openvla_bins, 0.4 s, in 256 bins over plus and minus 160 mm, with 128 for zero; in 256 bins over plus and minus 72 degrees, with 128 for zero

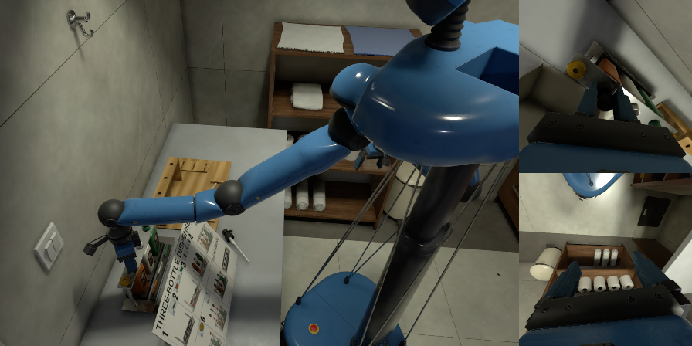R 449 -32 1566, -16 58 80, -97 7 -24, 94. L -394 273 1157, -2 74 67, -42 -61 67, 31. Base. Camera 1979, 2 -74 -67

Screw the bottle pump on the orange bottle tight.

128 128 128 128 128 128 255 128 128 128 128 132 131 135 128 128 128
